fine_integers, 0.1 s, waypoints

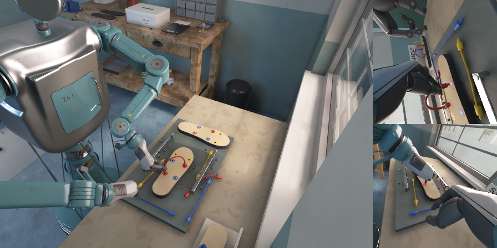R 473 -172 95, -26 26 -93, 71 70 0, 9, tips 15 30 124, 15 64 126, 6 44 75. L 516 -1 87, 50 55 -67, -70 71 6, 0, tips 15 -41 126, 16 -55 127, 7 -45 63. Base. Camera 841 -498 817, -32 68 -65, 89 45 3
47318,-17159,9490,-10731,-25690,-2037,891,1545,3001,12442,1537,6397,12557,648,4389,7457,51590,-87,8664,-8624,21820,4571,0,1473,-4110,12594,1598,-5496,12651,662,-4478,6298,0,0,0

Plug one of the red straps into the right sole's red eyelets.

47408,-17139,9489,-10732,-25689,-2037,902,1547,3013,12449,1496,6458,12531,644,4394,7472,51572,6,7878,-8623,21815,4576,0,1619,-5740,12095,1870,-3845,12055,663,-4480,6287,-9,-36,-1
